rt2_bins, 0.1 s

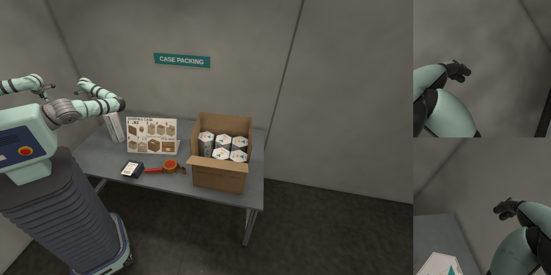R 533 -367 454, 16 -6 -99, 96 -24 16, 81, tips 13 -31 89, 18 110 90, 4 111 91. L 473 -99 526, 3 -2 -100, -96 -29 -2, 81, tips 13 32 89, 18 -110 90, 4 -111 90. Base. Camera -1017 -430 1157, 66 -39 -64, -51 -86 0

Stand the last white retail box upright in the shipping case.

0 132 122 123 130 131 116 0 128 128 128 128 128 128 128 128 128 128 128 128 128 128 128 0 128 128 128 128 128 128 128 128 128 128 128 128
